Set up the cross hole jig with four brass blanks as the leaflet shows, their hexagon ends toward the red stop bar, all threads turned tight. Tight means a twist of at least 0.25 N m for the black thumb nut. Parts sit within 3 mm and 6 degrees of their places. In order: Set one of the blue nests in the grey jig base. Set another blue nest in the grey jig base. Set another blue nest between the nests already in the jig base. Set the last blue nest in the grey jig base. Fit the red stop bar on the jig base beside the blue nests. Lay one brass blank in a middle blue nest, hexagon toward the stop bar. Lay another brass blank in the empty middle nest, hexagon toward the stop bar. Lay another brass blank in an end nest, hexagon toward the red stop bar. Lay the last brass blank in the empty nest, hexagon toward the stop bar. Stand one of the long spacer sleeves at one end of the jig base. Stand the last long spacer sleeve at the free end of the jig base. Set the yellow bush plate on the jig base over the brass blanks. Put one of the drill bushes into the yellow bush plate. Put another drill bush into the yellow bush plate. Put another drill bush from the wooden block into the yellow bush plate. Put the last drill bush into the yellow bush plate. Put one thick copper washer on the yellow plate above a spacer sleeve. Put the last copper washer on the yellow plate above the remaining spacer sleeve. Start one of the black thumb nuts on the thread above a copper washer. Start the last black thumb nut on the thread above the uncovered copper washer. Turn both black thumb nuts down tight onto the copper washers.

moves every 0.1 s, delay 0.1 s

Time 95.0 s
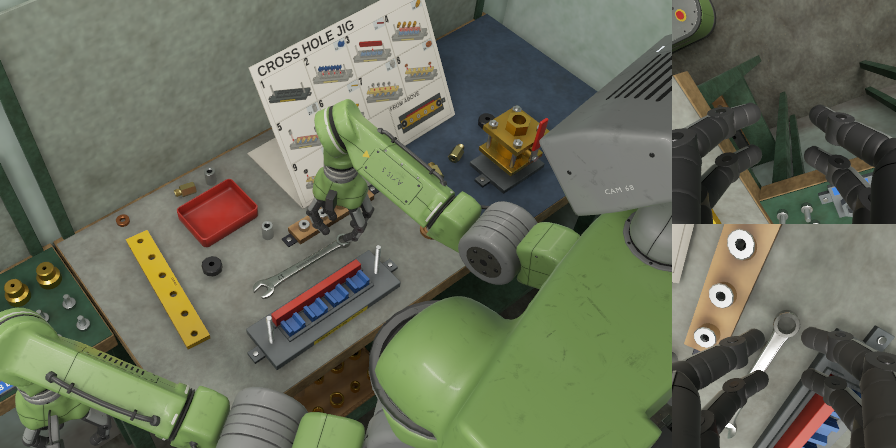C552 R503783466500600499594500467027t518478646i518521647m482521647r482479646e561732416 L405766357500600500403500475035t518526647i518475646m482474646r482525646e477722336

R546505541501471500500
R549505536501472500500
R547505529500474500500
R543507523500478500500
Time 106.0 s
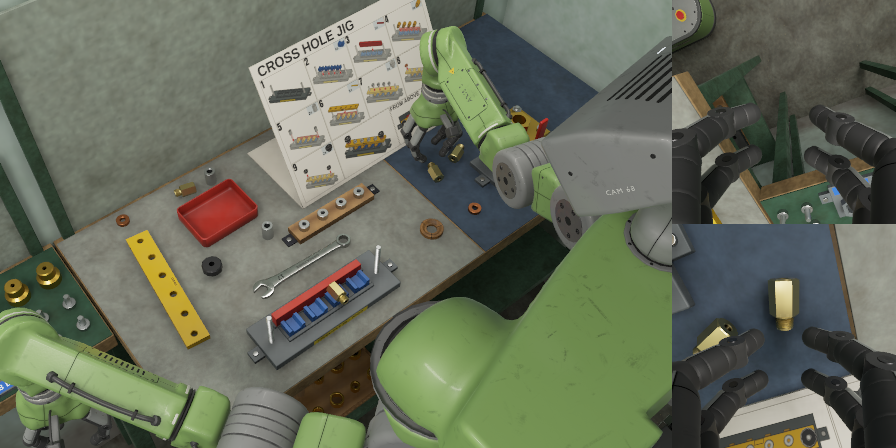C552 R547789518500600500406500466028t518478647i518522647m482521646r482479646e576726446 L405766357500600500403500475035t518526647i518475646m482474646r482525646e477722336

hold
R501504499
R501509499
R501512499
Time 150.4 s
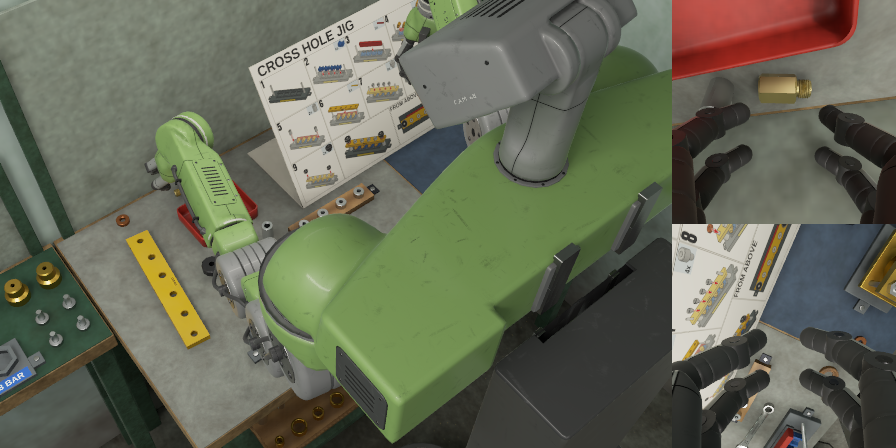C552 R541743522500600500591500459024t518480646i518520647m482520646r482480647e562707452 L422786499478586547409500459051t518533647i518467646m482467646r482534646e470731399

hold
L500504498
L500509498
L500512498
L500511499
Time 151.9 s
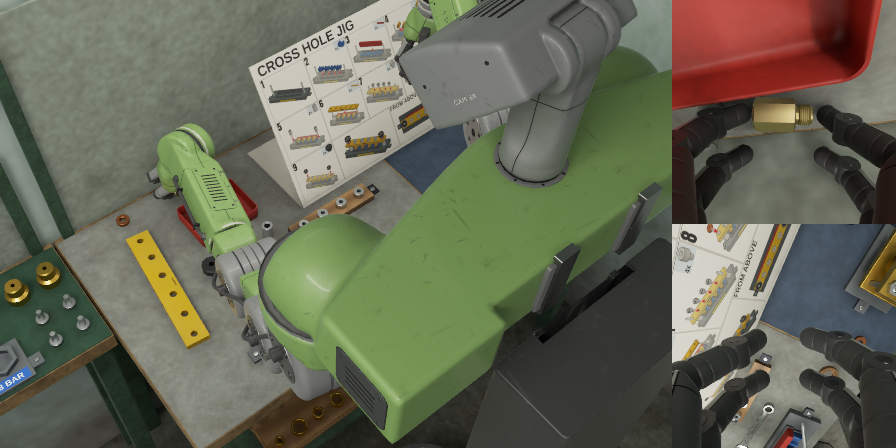C552 R541743522500600500591500459024t518480646i518520647m482520646r482480647e562707452 L422793498478586547409500459041t518528647i518471646m482471646r482529646e470732400

Lt500498499i500503499m500502499r500498499
Lt500493497i500512496m500506497r500493497
Lt500486495i500520493m500513495r500487495
Lt500484495i500522493m500516495r500484495
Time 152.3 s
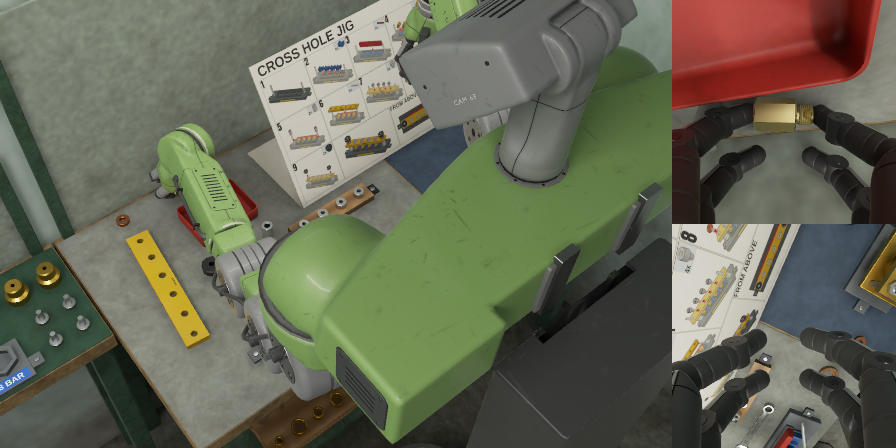C552 R541743522500600500591500459024t518480646i518520647m482520646r482480647e562707452 L422793498478586547409500459038t518526647i518472647m482478645r482522645e470732400

Lt500482495i500524493m500513496r500487496
L500496498
L501492498i500524492m500503499r500497499
L500488499i500525492
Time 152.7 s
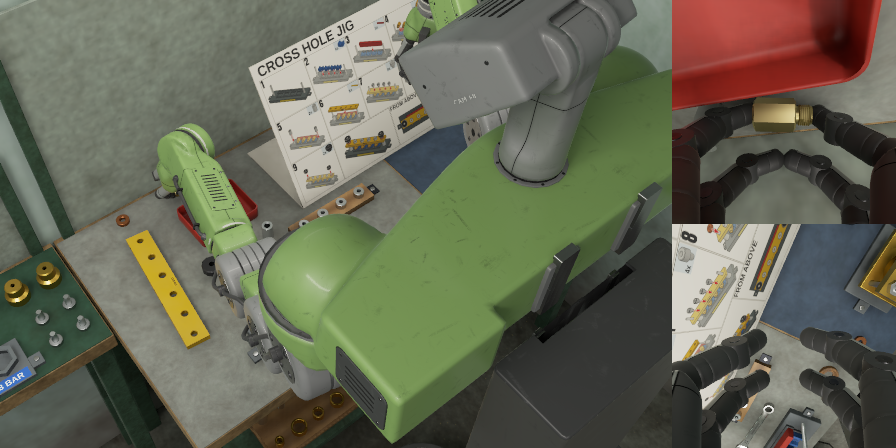C552 R541743522500600500591500459024t518480646i518520647m482520646r482480647e562707452 L422792498478586547409500459036t518525647i518472647m482493641r482507640e470732399

L500486499
L500483499
L501484496499501499500
L504485488491508496500
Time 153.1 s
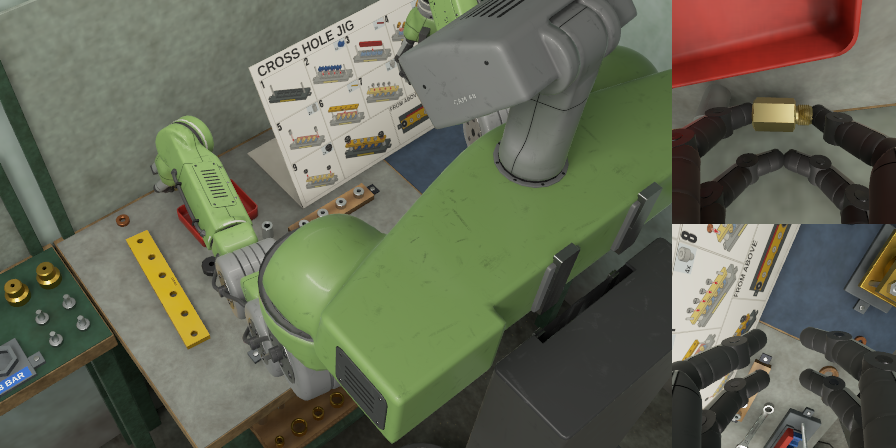C552 R541743522500600500591500459024t518480646i518520647m482520646r482480647e562707452 L422787498479586547409500459036t518525647i518473647m482493641r482507640e470731399

L508487477481516493500
L512488468472522492500
L516492461467528493500
L520495454473533497500
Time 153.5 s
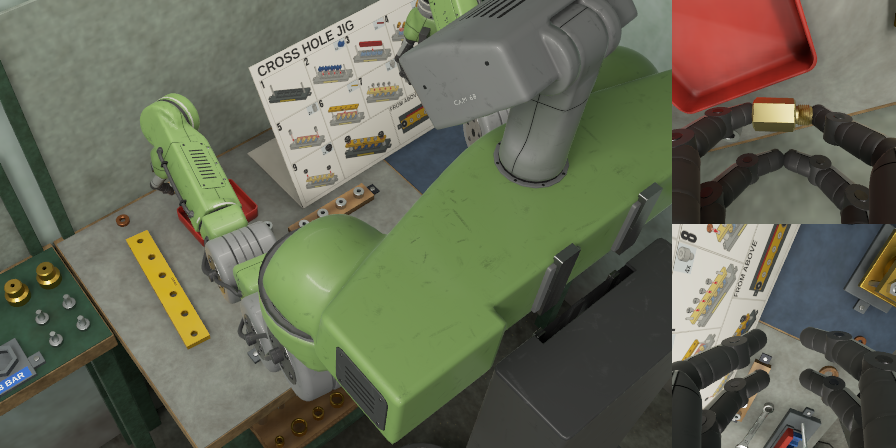C552 R541743522500600500591500459024t518480646i518520647m482520646r482480647e562707452 L426783489493596527402499478036t518525647i518473647m482493641r482507640e466724404

L523498446483537499500
L525501441491539500500
L525501440496540500500
L525503439498541500500
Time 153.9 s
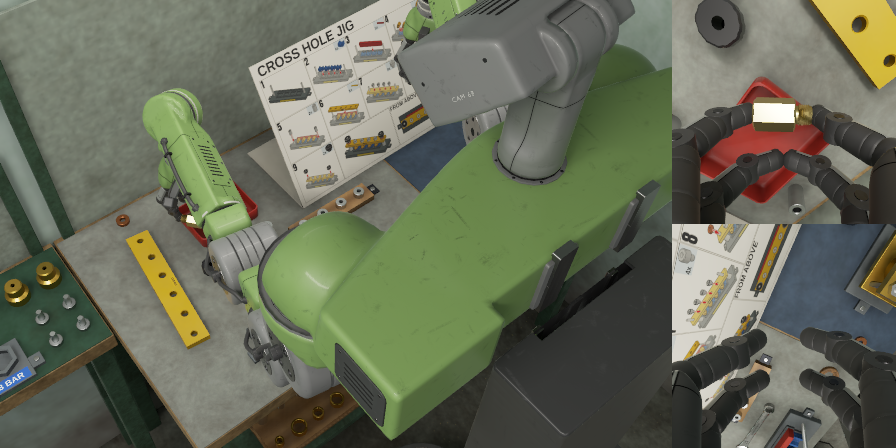C552 R541744523500600500591500459024t518480646i518520647m482520646r482480647e562707452 L435782468500600502405500530036t518525647i518473647m482493641r482507640e470726398

L523504440501541498500
L520506444508538489500
L517507449514535480500
L514508457515530475500
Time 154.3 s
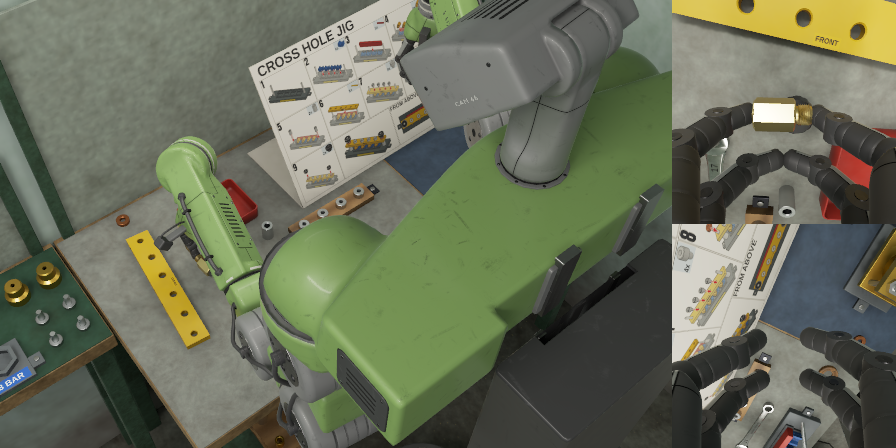C552 R541743522500600500591500459024t518480646i518520647m482520646r482480647e562707452 L445784443507600505437500578036t518525647i518473647m482493641r482507640e479735375

L512509464512524474500
L508508473508518479500
L505506482505512486500
L504503491502506493500
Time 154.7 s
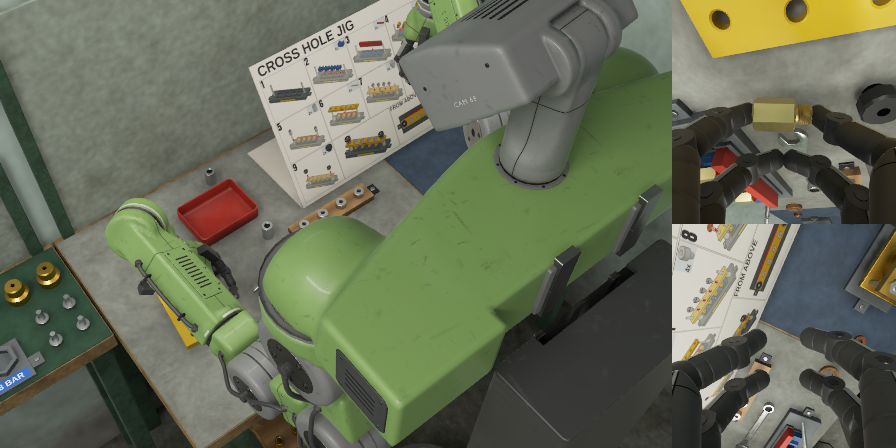C552 R541743522500600500591500459024t518480646i518520647m482520646r482480647e561707452 L450787428544589514469500595036t518525647i518473647m482493641r482507640e477736365

hold
hold
hold
L500504499
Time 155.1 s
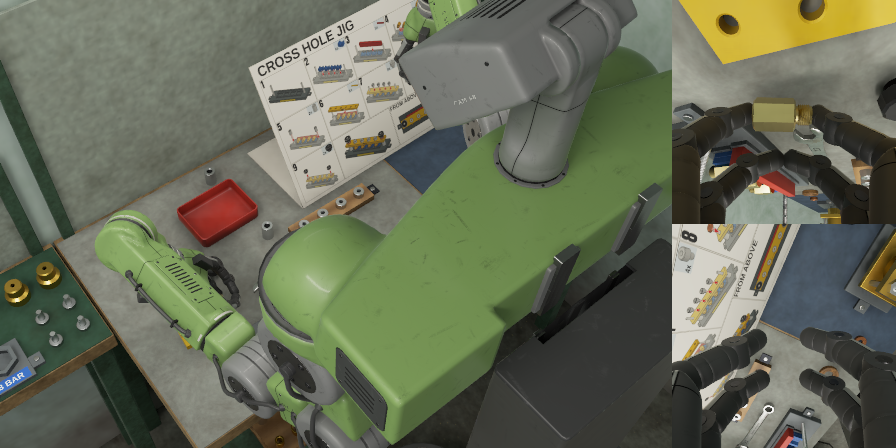C552 R541743522500600500591500459024t518480646i518520647m482520646r482480647e561707452 L452788426550586513474500597036t518525647i518473647m482493641r482507640e476735365

L500508499500501500500
L500509499
L500509499
L500507499
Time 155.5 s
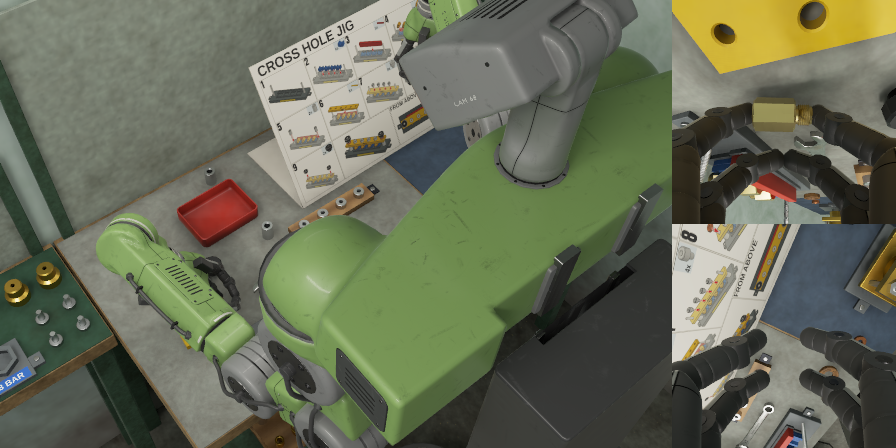C552 R541743522500600500591500459024t518480646i518520647m482520646r482480647e561707452 L451791426550586513475500597036t518525647i518473647m482493641r482507640e476737365

L500504498
L500501499
hold
hold
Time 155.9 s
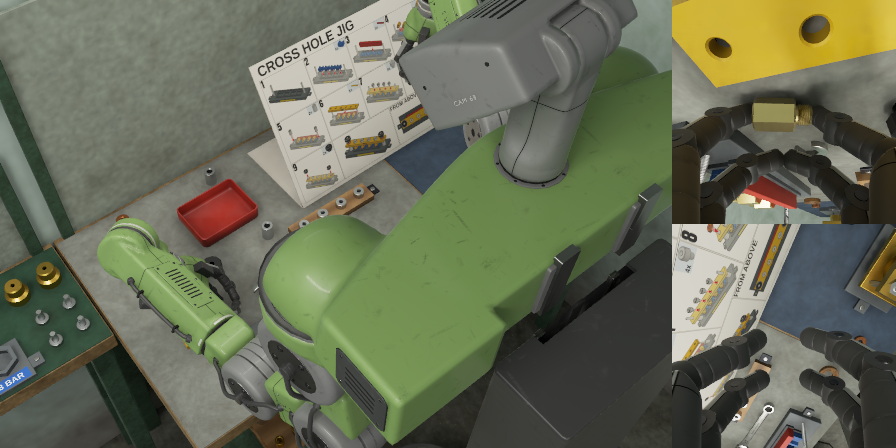C552 R541743522500600500591500459024t518480646i518520647m482520646r482480647e561707452 L451793426550586513475500597036t518525647i518473647m482493641r482507640e476737365

hold
hold
hold
L501499499
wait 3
Lt500492498i500513497m500501500r500499500
Lt500501500i500501500m500501500r500499500
Li500499500m500499500r500501500
Lt500501500i500498500m500498500r500502500
Lt500501500i500498500m500497500r500503500
Lt500502500i500498500m500497500r500503500
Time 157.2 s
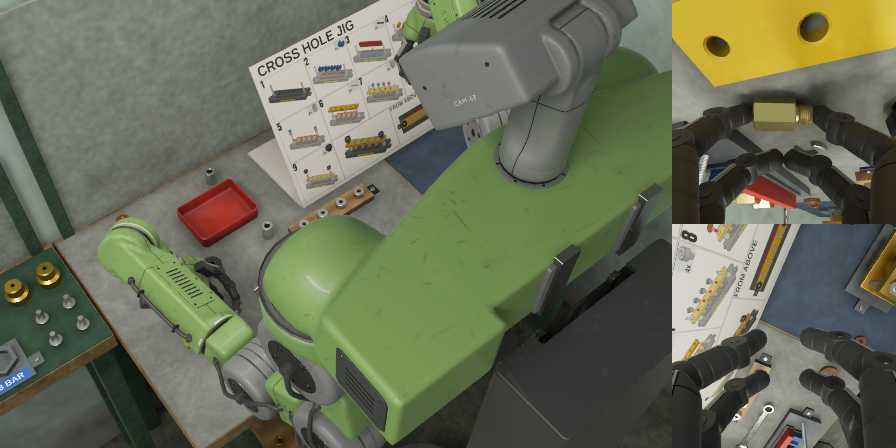C552 R541743522500600500591500459024t518480646i518520647m482520646r482480647e561707452 L451793426550586513475500597041t518527647i518470647m482491641r482509641e476737365

Lt500507499i500493499m500484503r500516503
L501498499t500505499i500495499m500482504r500518504
L501494498i500498499m500483504r500517504
L501489498t500499500i500502500m500489503r500510503
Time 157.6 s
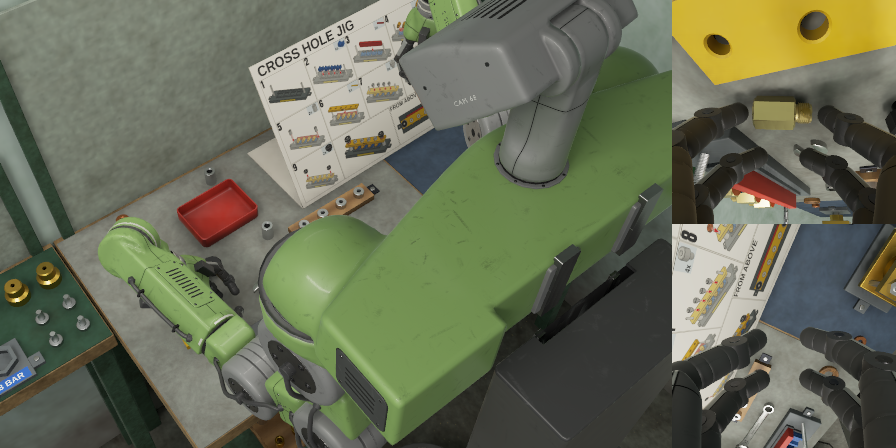C552 R541743522500600500591500459024t518480646i518520647m482520646r482480647e561707452 L452792426550586513475500597052t518533646i518465646m482475645r482526645e476737365

L500483499r500506502
L500480499500498500500i500502500m500497501
L499486501499488504500
L499494502497476508500i500501500m500499500
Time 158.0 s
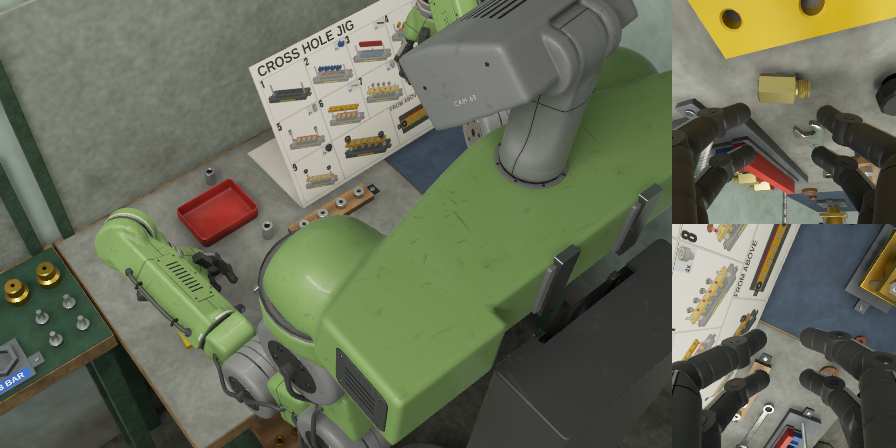C552 R541743522500600500591500459024t518480646i518520647m482520646r482480647e561707452 L451785426548586514472500596048t518532646i518467646m482469647r482531646e477735364

L499499503494466510500
L498499505492459511500
L497499507490456511500
L497500508488456509500
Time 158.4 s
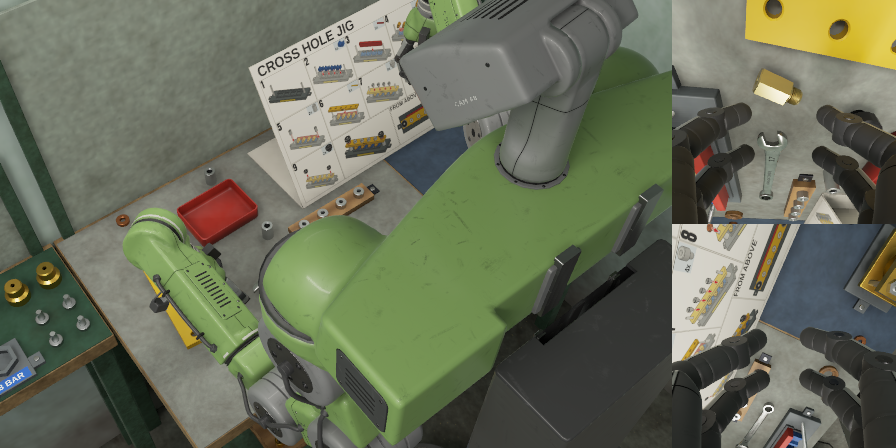C552 R541743522500600500591500459024t518480646i518520647m482520646r482480647e561707452 L449785429519595524422500562048t518532646i518468646m482468647r482531647e487743357

L497503508486456506500
L496504508486456505500
L496505508487459503500
L496505506488464500500
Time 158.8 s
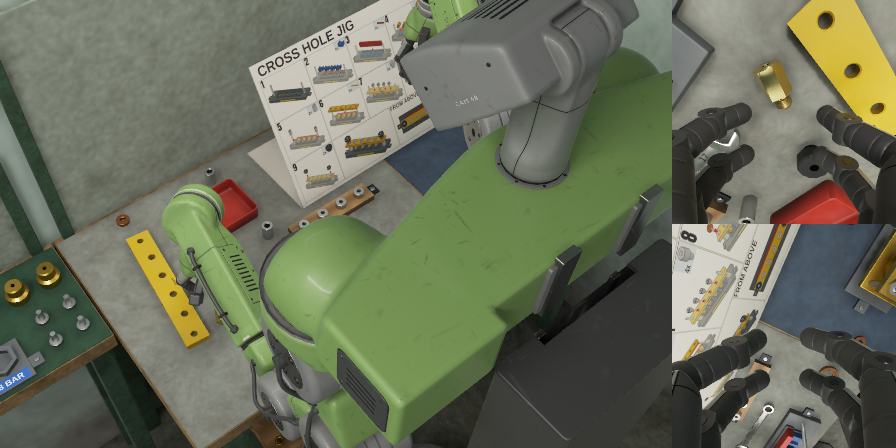C552 R541743522500600500591500459024t518480646i518520647m482520646r482480647e561707452 L447787432501599512401500510048t518531646i518468646m482468647r482531647e487743360

L497504504491473499500
L498502502494483499500
L500501500497492500500
L500500499500497500500
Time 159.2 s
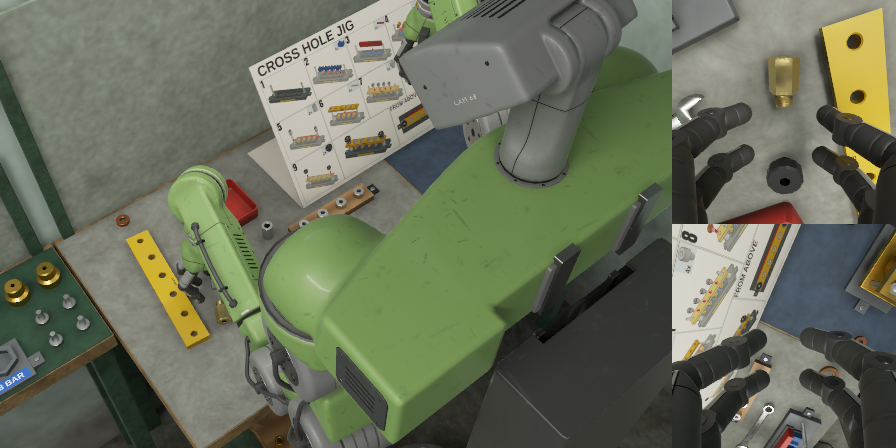C552 R541743522500600500591500459024t518480646i518520647m482520646r482480647e561707452 L446788434499600500403499475048t518531646i518468646m482468647r482531647e484742368

hold
L500499499
L500500499t500497500i500502500m500503500r500497500
L500504499t500492500i500508500m500508500r500495500
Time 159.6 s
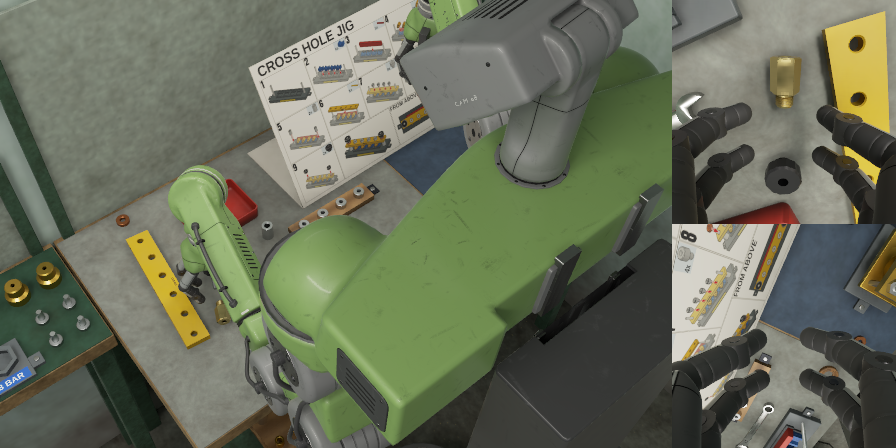C552 R541743522500600500591500459024t518480646i518520647m482520646r482480647e561707452 L446789434500600500403500474047t518531646i518468646m482468647r482531647e484742368

L500509499500501500500t500495500i500510500m500505500r500495500
L500512499t500495500i500505500m500505500r500495500
L500512500t500496500i500504500m500505500r500495500
L500509499r500495500
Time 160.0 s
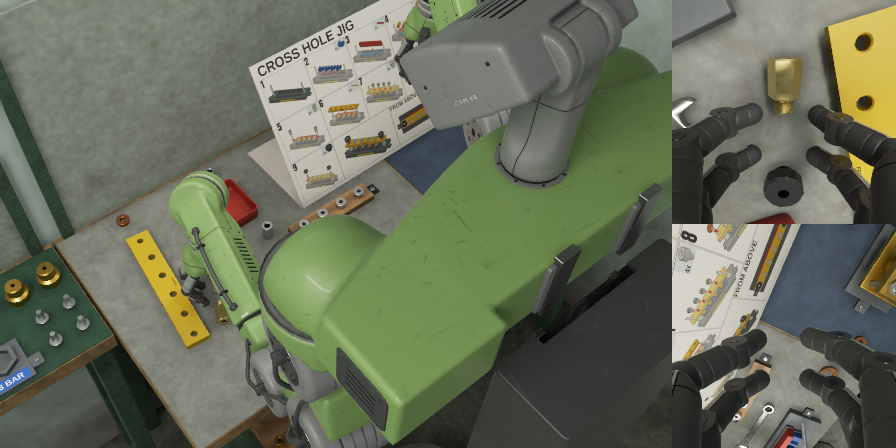C552 R541743522500600500591500459024t518480646i518520647m482520646r482480647e561707452 L446793434500600500403500475032t518524646i518476646m482475646r482526647e484743368

L500506499t500496499i500506499m500506499r500494499
Lt500499500i500501500m500501500r500498500
L500500499
hold
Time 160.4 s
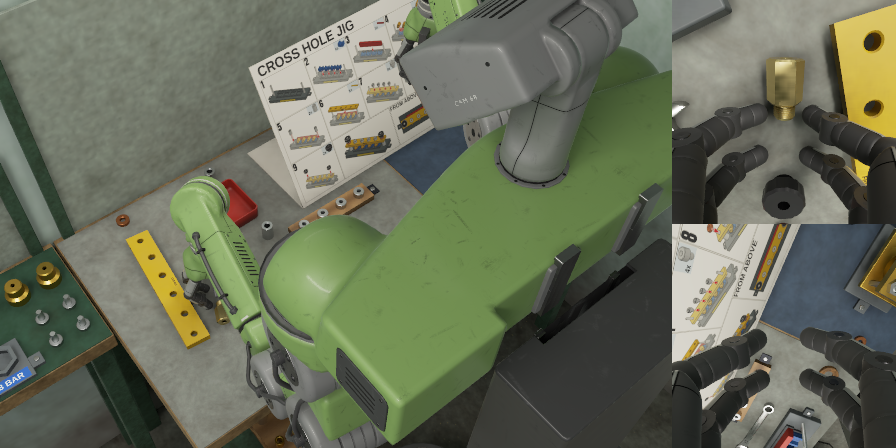C552 R541743522500600500591500459024t518480646i518520647m482520646r482480647e561707452 L446795434500600500403500475027t518521646i518479646m482479646r482521646e484744368

hold
Lt500496500i500504500m500504500r500495500
hold
Lt500495500i500504500m500505500r500495500
Lt500496500i500504500m500505500r500495500
Lt500496500i500504500m500505500r500495500
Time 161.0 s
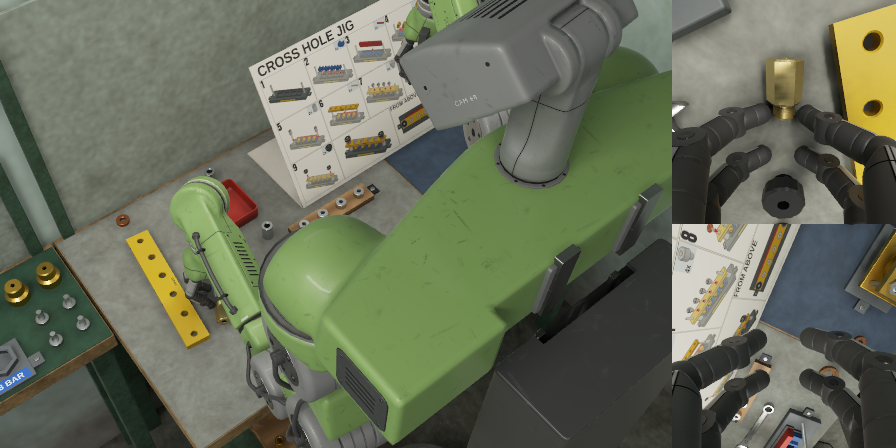C552 R541743522500600500591500459024t518480646i518520647m482520646r482480647e561707452 L446795434500600500403500475018t518516646i518483646m482483646r482516646e484744368

Lt500495500i500504500m500505500r500495500
Lt501500500i500501500m500505500r500495500
Lt500501500i500499500m500505500r500495500
Lm500505500r500495500
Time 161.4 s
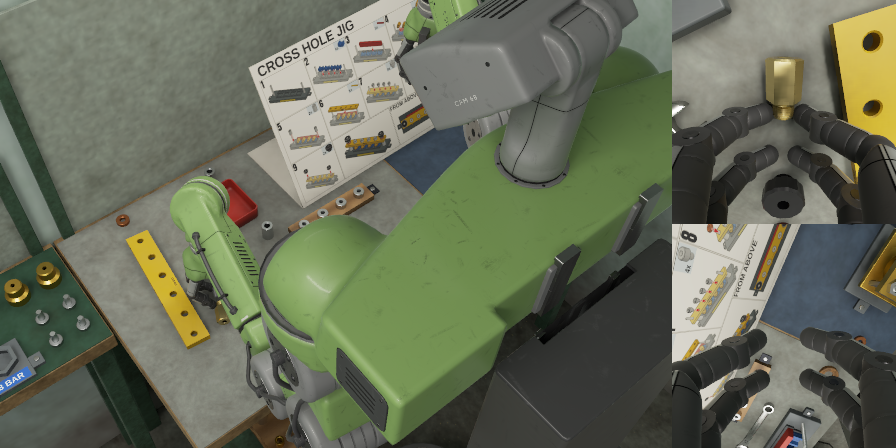C552 R541743522500600500591500459024t518480646i518520647m482520646r482480647e561707452 L446795434500600500403500475015t519515647i518484647m482490647r482510647e484744368

Lm500505500r500495500
Lt500499500i500501500m500503500r500498500
Lt500493497i500509497m500508496r500492496
Lt500497500i500502500m500503500r500497500
Lt500497499i500504499m500505498r500495498
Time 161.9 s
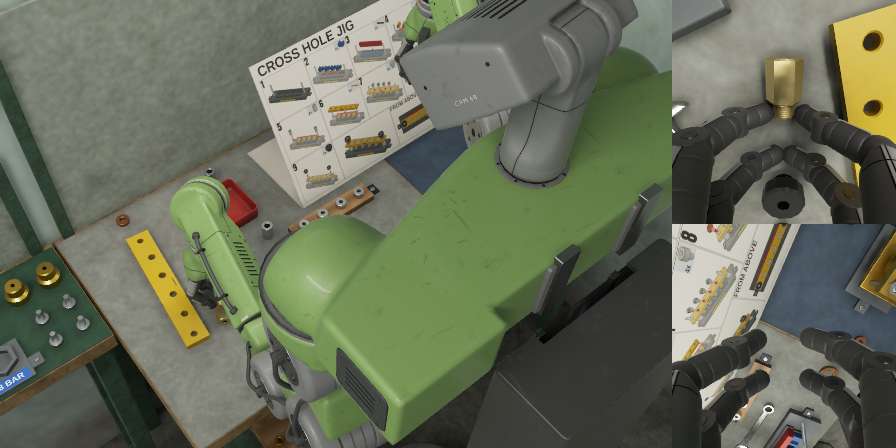C552 R541743522500600500591500459024t518480646i518520647m482520646r482480647e561707452 L446795434500600500403500475013t518514647i518485646m482493647r482506647e484744368

Lt500492497i500512495m500512494r500488494
Lt500487494i500520491m500520489r500480489
L500498499t500486493i500521490m500521488r500479488
L500495499t500486494m500521489
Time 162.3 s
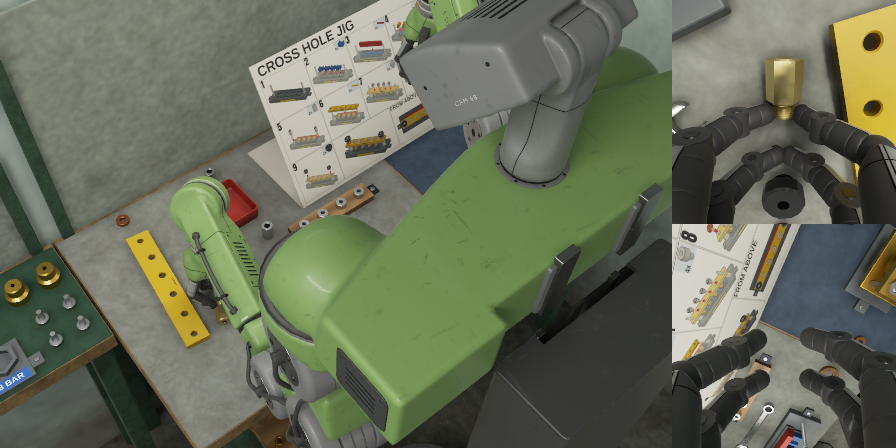C552 R541743522500600500591500459024t518480646i518520647m482520646r482480647e561707452 L446795434500600500403500475011t518513646i518486646m482494646r482505646e484744368

L501491499t500486494r500479489
L501488499
L501486499
L500484499
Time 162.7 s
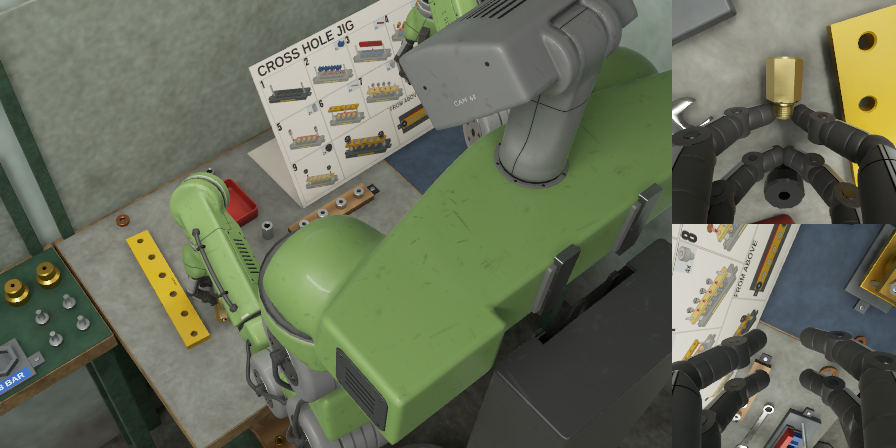C552 R541743522500600500591500459024t518480646i518520647m482520646r482480647e561707452 L446792434500600500403500475010t518512646i518486646m482495646r482505646e484743368

L506487499499507500500
L517491498499520500500
L529493497500532499500
L536492497500541499500
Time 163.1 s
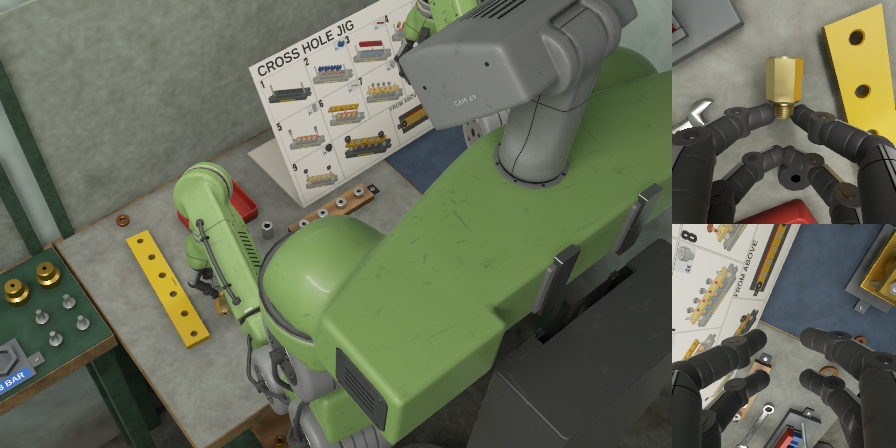C552 R541743522500600500591500459024t518480646i518520647m482520646r482480647e561707452 L450787434499600500401499488010t518512646i518486646m482495646r482505646e485741367

L541491497500545500500
L542491497500547500500
L542491497500547499500
L541491497499547499500
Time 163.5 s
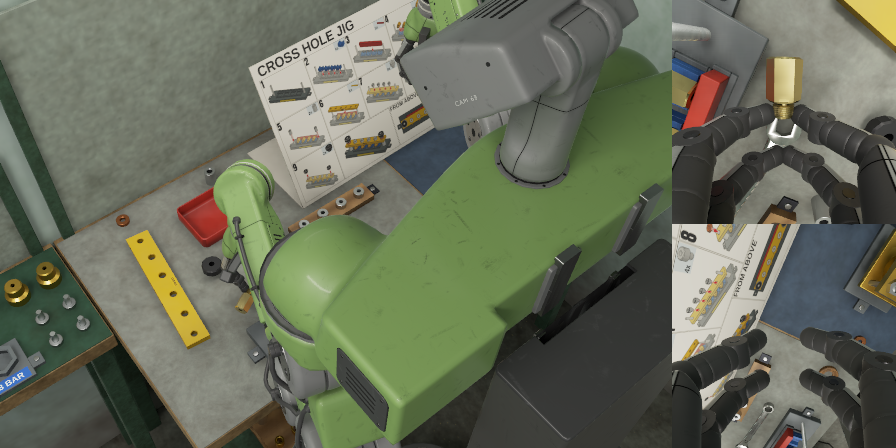C552 R541743522500600500591500459024t518480646i518520647m482520646r482480647e561707452 L466784433499600500414499550010t518512646i518486646m482495646r482505646e491739362

L541492497499547500500
L541492497500547500500
L541493497500547499500
L541493497500547499500
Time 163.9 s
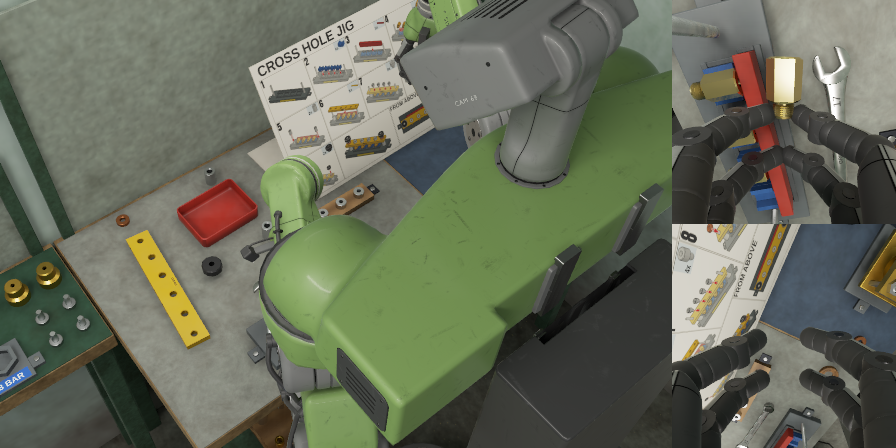C552 R541743522500600500591500459024t518480646i518520647m482520646r482480647e561707452 L484780432499600500467500594010t518512646i518486646m482495646r482505646e495735358

L541495496500547499500
L541497496500547499500
L539500497500544500500
L536504498500540500500
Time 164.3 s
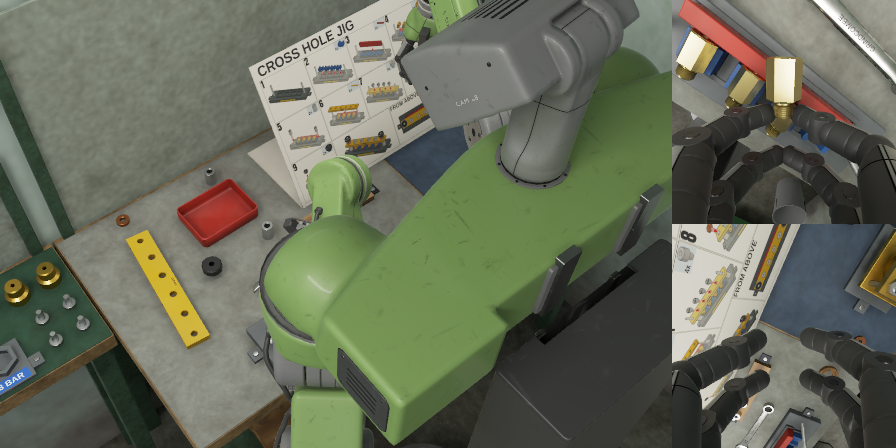C552 R541743522500600500591500459024t518480646i518520647m482520646r482480647e561707452 L502778431500600500536500593010t518512646i518486646m482495646r482505646e498732356

L528508498500533499500
Re500501501 L520508497500523499500e502496500
L511505498500513499500e501497499
L504502498501506499500e500499500
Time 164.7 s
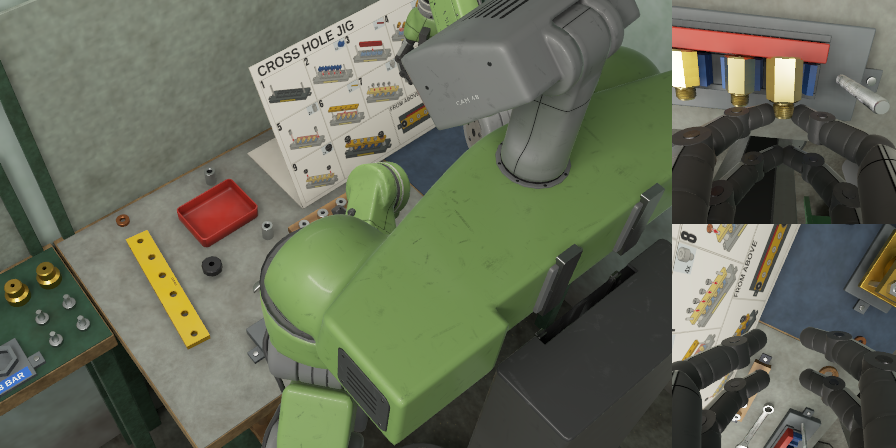C552 R541743522500600500591500459024t518480646i518520647m482520646r482480647e561707452 L515781430499600499576501565010t518512646i518486646m482495646r482505646e499731356

Le500501499
L500499499
L500499499500499500500
hold
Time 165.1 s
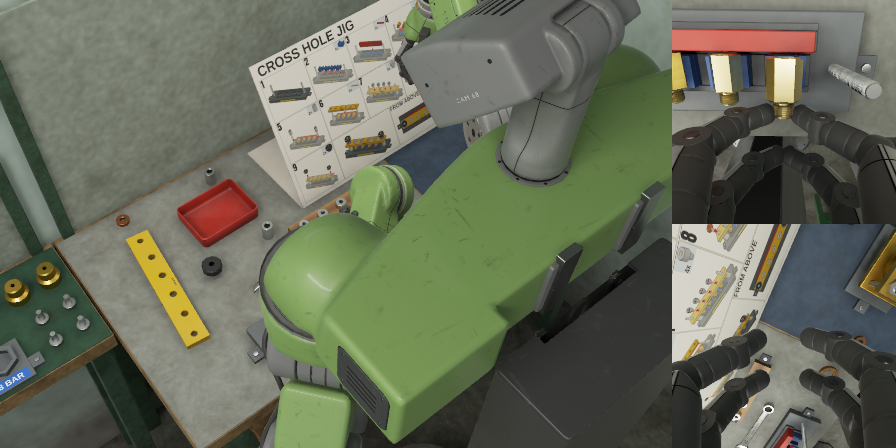C552 R541743522500600500591500459024t518480646i518520647m482520646r482480647e561707452 L516782430500600500579500561010t518512646i518486646m482495646r482505646e499730356

hold
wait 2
L499499498
hold
hold
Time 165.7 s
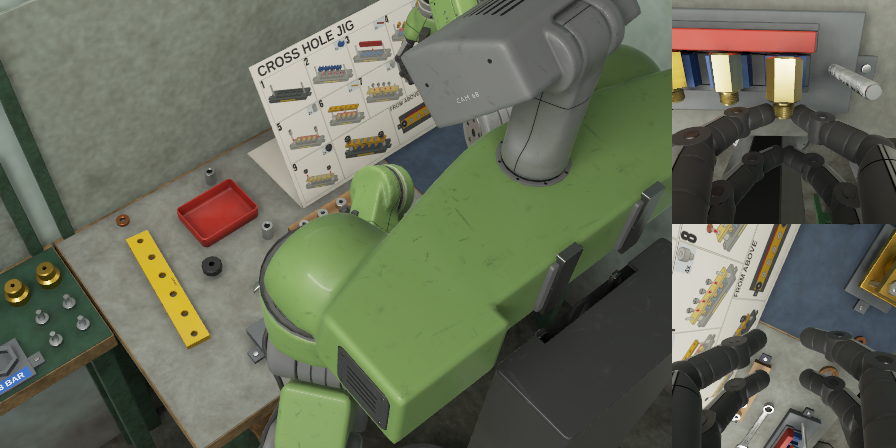C552 R541743522500600500591500459024t518480646i518520647m482520646r482480647e561707452 L516782430500600500579500561010t518512646i518486646m482495646r482505646e499730356

hold
L501501500
L501502501
L501504501
L500506499
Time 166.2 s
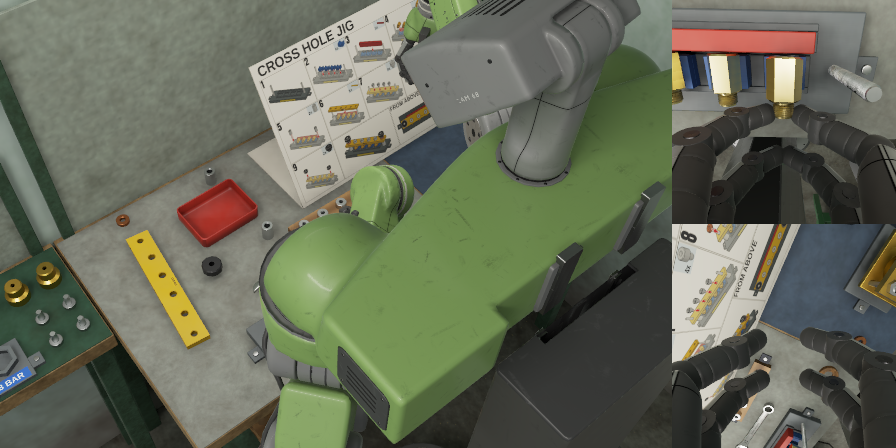C552 R541743522500600500591500459024t518480646i518520647m482520646r482480647e561707452 L516783431500600500579500561010t518512646i518486646m482495646r482505646e500731356

L500509498
L500509498
L500508499
L500507499
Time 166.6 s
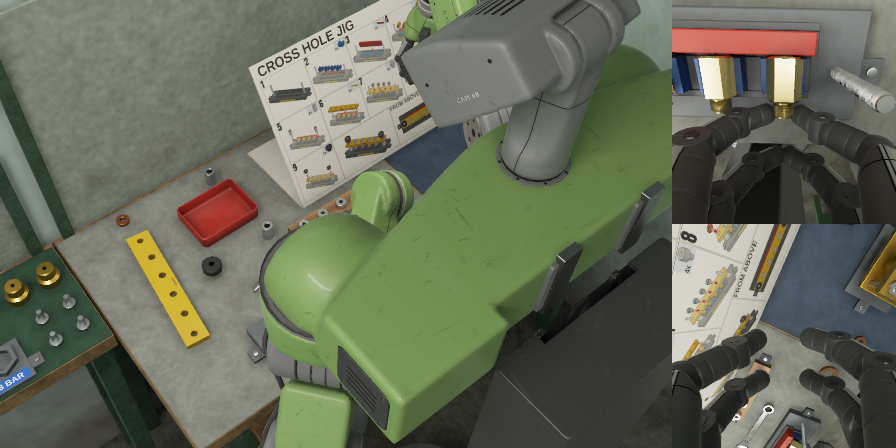C552 R541743522500600500591500459024t518480646i518520647m482520646r482480647e561707452 L516786431500600499579500561010t518512646i518486646m482495646r482505646e500732356

hold
hold
hold
Lt500490496i500516494m500516492r500484492
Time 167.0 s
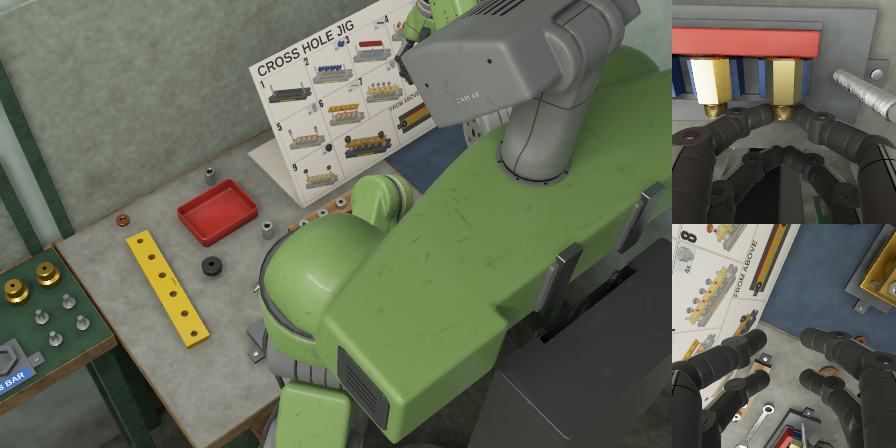C552 R541743522500600500591500459024t518480646i518520647m482520646r482480647e561707452 L516788431500600500579500561010t518512646i518486646m482495646r482505646e500733356

Lt500496499i500505499m500506498r500494498
Lt500501500i500499500m500499500r500501500
Lt500501500m500499500r500501500
Lt500502499i500499499m500498499r500501499
L500498499t500502499i500498499m500498499r500502499
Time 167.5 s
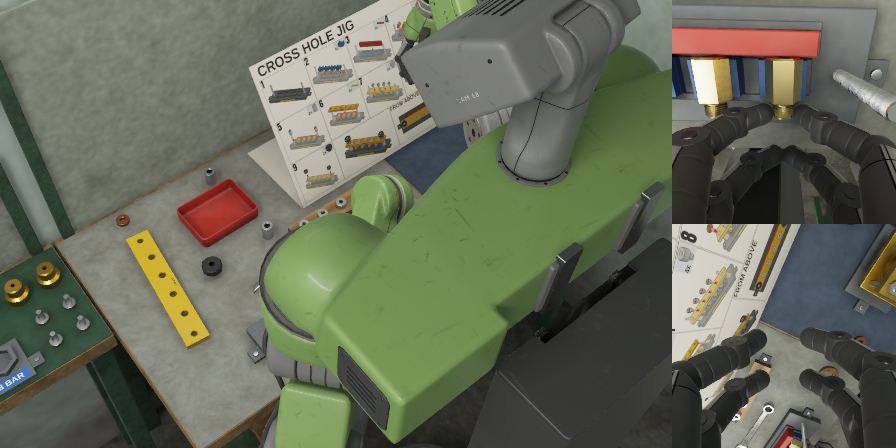C552 R541743522500600500591500459024t518480646i518520647m482520646r482480647e561707452 L516788431500600500579500561014t518514647i518484646m482492647r482507647e500733356

L500493499t500505500i500494500m500493500r500507500
L500487499t500511500i500489500m500485500r500516500
L500480498t500509501i500491501m500486501r500515501
L498476500t500504500i500496500m500490500r500511500
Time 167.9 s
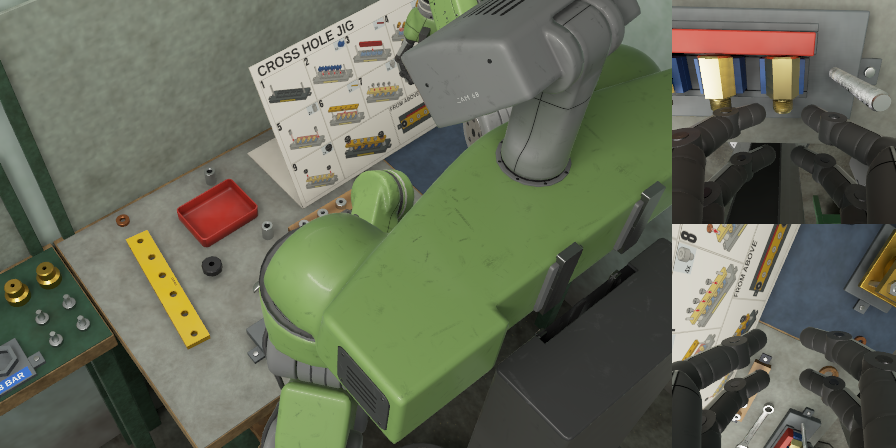C552 R541743522500600500591500459024t518480646i518520647m482520646r482480647e561707452 L516784431500600500579500561030t518522646i518476646m482483646r482517646e500732356

L488476506i500501500
L477479515500502500500m500498500e499494516
L465490524500504500500e497497523
L456502531500505500500e494497528
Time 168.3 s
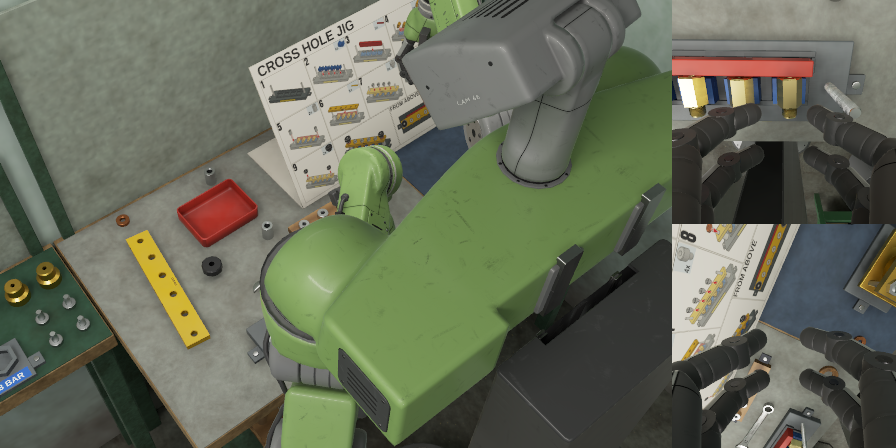C552 R541743522500600500591500459024t518480646i518520647m482520646r482480647e561707452 L507775437500600500581500559033t518524646i518475646m482476646r482524646e499728362

L452508534500505501500
L451511534501505501500
L451511533501505501500
L452511532501505500500
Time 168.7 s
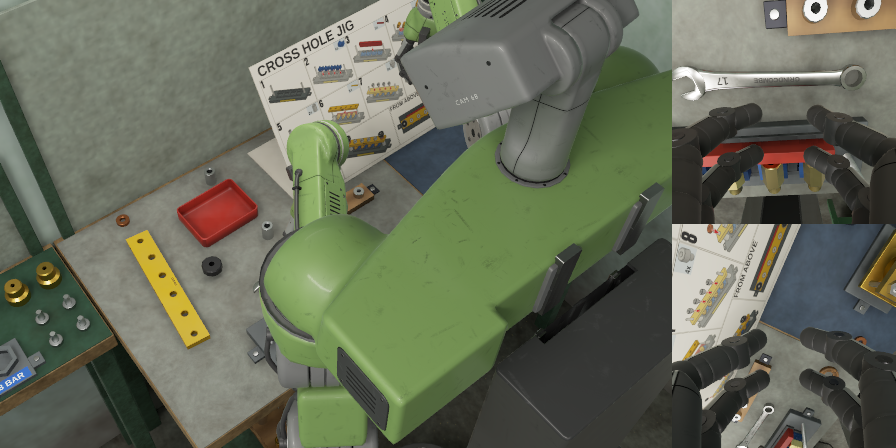C552 R541744522500600500591500459024t518480646i518520647m482520646r482480647e561707452 L489779451500600499584500554033t518524646i518476646m482476647r482524646e496727373

L457510529501504500500
L463510525502503501500
L473509519502503501500
L482507512
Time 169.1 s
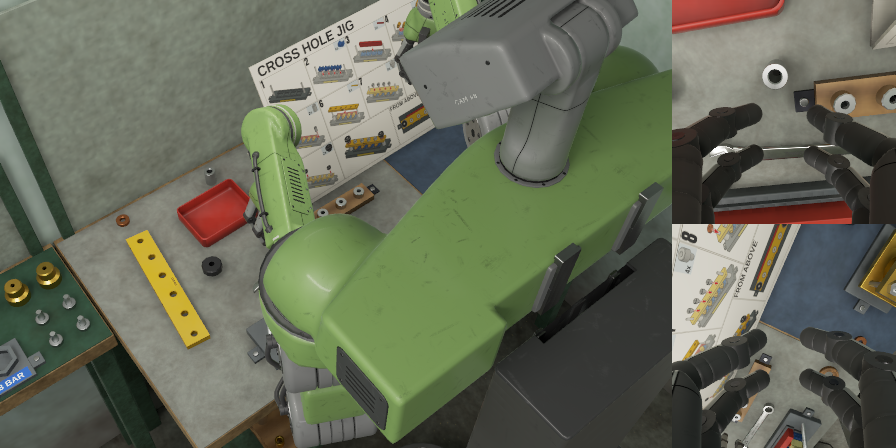C552 R541743522500600500591500459024t518480646i518520647m482520646r482480647e561707452 L472784463500600499587500549032t518524646i518476646m482476647r482524646e489725386

L491503505
hold
hold
hold
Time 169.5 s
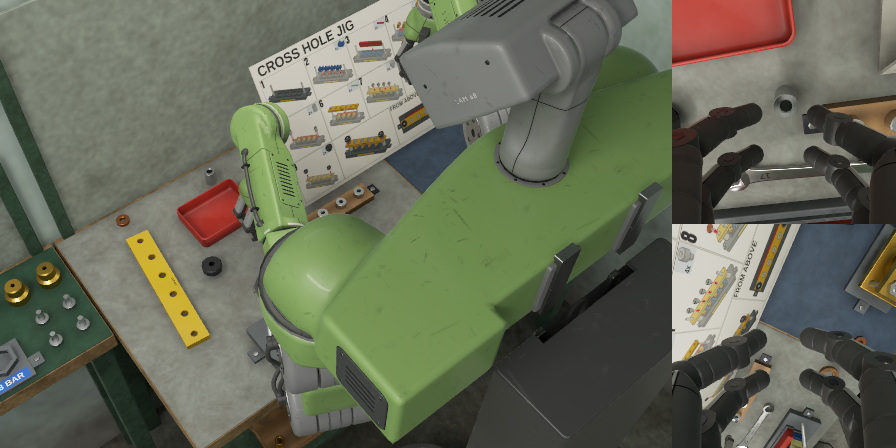C552 R541743522500600500591500459024t518480646i518520647m482520646r482480647e561707452 L469785466500600500588500548032t518524646i518476646m482476647r482524646e486724390

hold
hold
L500505499500501500500
L500510498
L500513498
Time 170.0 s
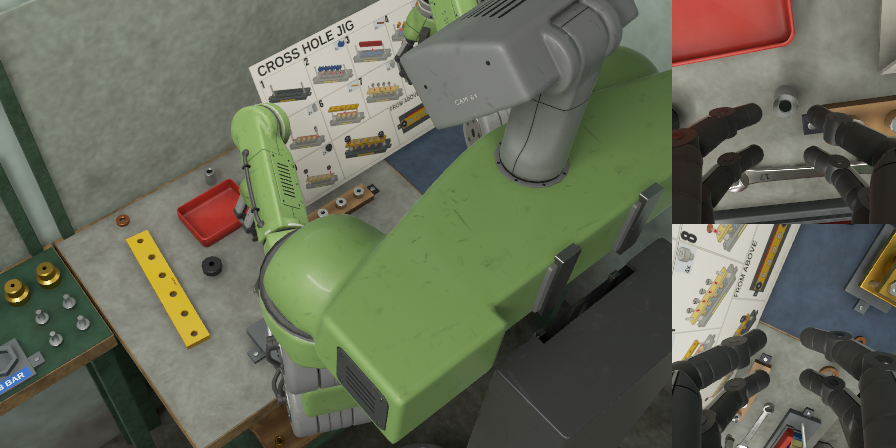C552 R541743522500600500591500459024t518480646i518520647m482520646r482480647e561707452 L469787466500600500588500547032t518524646i518476646m482476647r482524646e486725390

L500512499500500500500
L500509499
L500505499
L500503498
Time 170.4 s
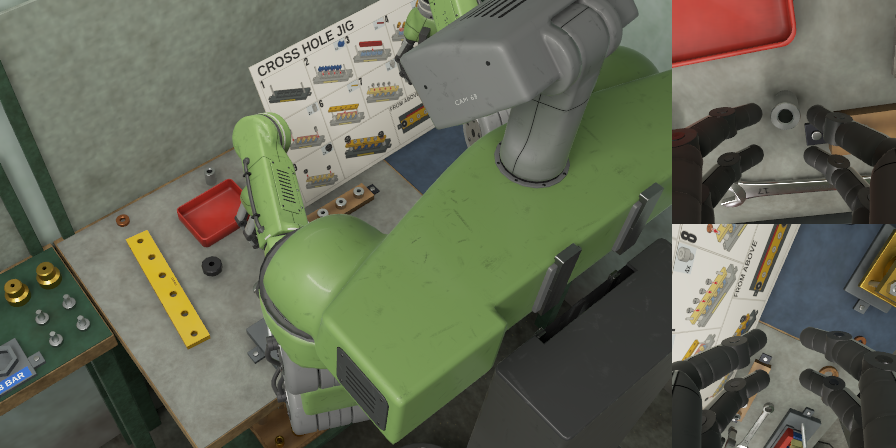C552 R541743522500600500591500459024t518480646i518520647m482520646r482480647e561707452 L469791466500600500588500547032t518524646i518476646m482476647r482524646e486727390

hold
hold
hold
Lt500495500i500505500m500505500r500495500
L500499499t500490500i500510500m500511500r500489500
